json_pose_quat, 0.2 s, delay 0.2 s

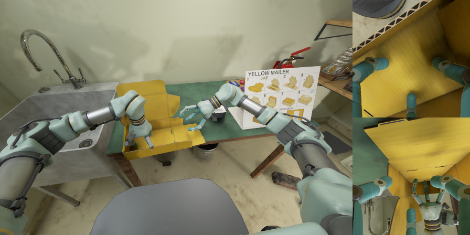R 539 -133 69, -2 80 -60, -81 33 48, 70, tips 0 -43 147, 37 22 147, -37 22 147. L 478 84 17, 1 0 -100, -7 100 0, 79, tips 0 46 146, 41 -25 146, -42 -24 146. Base. Head -9 43. Camera 106 -16 521, 72 -11 -69, -15 -99 0
{"right": {"position": [0.539, -0.133, 0.069], "rotation": [0.194, -0.413, 0.794, 0.403], "gripper": 0.070, "thumb": [0.000, -0.043, 0.147], "index": [0.037, 0.022, 0.147], "middle": [-0.037, 0.022, 0.147]}, "left": {"position": [0.478, 0.084, 0.017], "rotation": [0.004, -0.035, 0.999, -0.001], "gripper": 0.079, "thumb": [0.000, 0.046, 0.146], "index": [0.041, -0.025, 0.146], "middle": [-0.042, -0.024, 0.146]}, "base": [0.000, 0.000, 0.000], "head": [-0.149, 0.759]}

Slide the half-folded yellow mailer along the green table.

{"right": {"position": [0.540, -0.132, 0.069], "rotation": [0.193, -0.413, 0.794, 0.402], "index": [0.037, 0.021, 0.147]}, "left": {"position": [0.471, 0.123, 0.009], "rotation": [0.001, 0.008, 1.000, -0.001], "gripper": 0.080, "thumb": [0.000, 0.049, 0.146], "index": [0.042, -0.024, 0.147], "middle": [-0.041, -0.024, 0.147]}}
